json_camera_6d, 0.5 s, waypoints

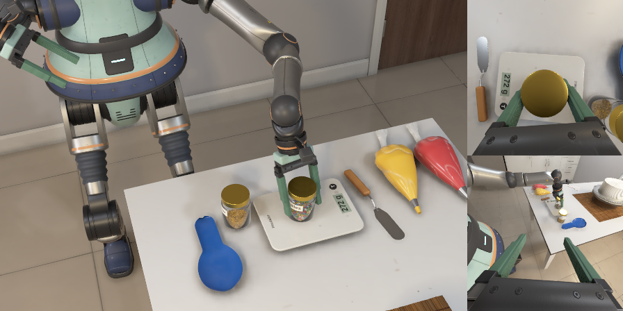R -368 -189 1469, 85 45 28, -12 68 -72, 80. L 156 110 1498, 20 90 38, -90 32 -29, 66. Camera 1182, -4 -72 -69
{"right": {"position": [-0.368, -0.189, 1.469], "rotation": [0.520, -0.579, -0.628, -0.121, 0.678, -0.725], "gripper": 0.080}, "left": {"position": [0.156, 0.110, 1.498], "rotation": [0.387, 0.283, -0.878, -0.901, 0.321, -0.293], "gripper": 0.066}}

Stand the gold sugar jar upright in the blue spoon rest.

{"right": {"position": [-0.368, -0.189, 1.469], "rotation": [0.520, -0.579, -0.628, -0.121, 0.678, -0.725], "gripper": 0.080}, "left": {"position": [0.155, 0.105, 1.497], "rotation": [0.387, 0.282, -0.878, -0.901, 0.321, -0.293], "gripper": 0.080}}
